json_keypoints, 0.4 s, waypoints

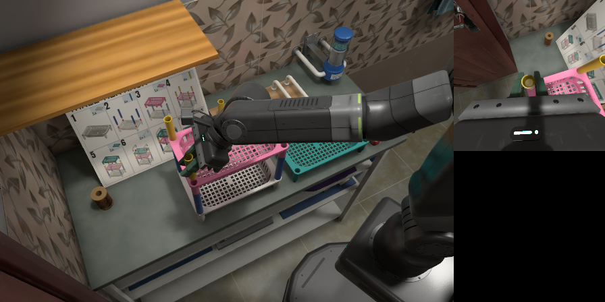R 544 284 315, 37 51 -78, 81 -59 0, 19. Camera 189 515 1000, 38 -40 -83, -74 -67 -2
{"arm": {"points": [499.5, 222.7, 407.9, 528.5, 295.3, 314.7, 560.1, 272.1, 314.8]}}

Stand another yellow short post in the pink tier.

{"arm": {"points": [499.2, 224.0, 386.7, 535.3, 291.3, 293.5, 552.1, 279.0, 293.5]}}
